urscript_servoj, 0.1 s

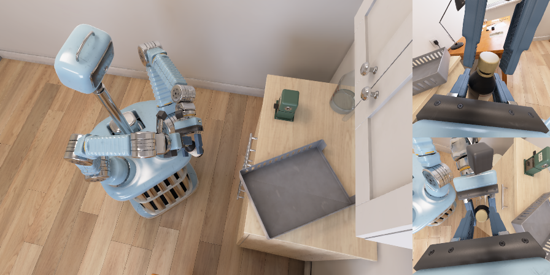R joints -65 26 -19 55 22 95 81, 312 159 995, -12 55 -83, 50 76 43, 36. L joints 5 -47 13 131 29 32 112, 341 173 935, 87 -39 -31, -49 -77 -41, 49. Torso joints 242. Camera 712 43 1895, -37 19 -91, 54 84 -4
servoj([-1.1405, 0.4492, -0.3231, 0.9567, 0.3821, 1.6500, 1.4162]) # right
rq_move(158) # right
servoj([0.0786, -0.8165, 0.2212, 2.2880, 0.5077, 0.5604, 1.9553]) # left
rq_move(122) # left
set_torso([0.242])

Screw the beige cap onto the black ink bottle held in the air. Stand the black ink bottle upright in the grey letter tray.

servoj([-1.2585, 0.4472, -0.3693, 0.9526, 0.1912, 1.6245, 1.4849]) # right
rq_move(138) # left
